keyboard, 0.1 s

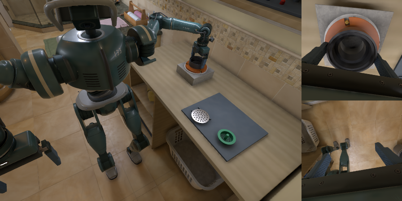R -285 417 140, 0 100 0, -84 0 -54, 110. L 322 597 918, -1 100 0, 36 0 -93, 110. Base. Camera 1569, 2 73 68, 100 -2 0

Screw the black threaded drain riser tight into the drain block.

L> a1 q11
